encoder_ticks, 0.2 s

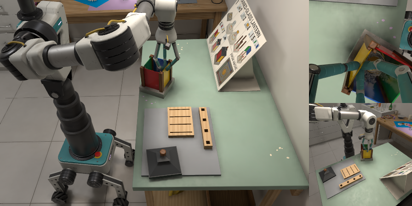R joints 114 18 -100 112 109 -79 -70, 482 61 976, -3 1 -100, -94 34 4, 0, tips 0 -8 199, 4 2 199, -4 2 199. Torso joints 311. Base. Camera 580 -836 1705, -12 68 -72, 99 12 -4
3349,2254,907,3321,3286,1148,1254,0,0,-8,199,4,2,199,-4,2,199,311,0,0,2048

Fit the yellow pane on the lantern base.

3349,2254,906,3321,3285,1149,1254,1,0,-10,199,5,2,199,-5,3,199,311,0,0,2048
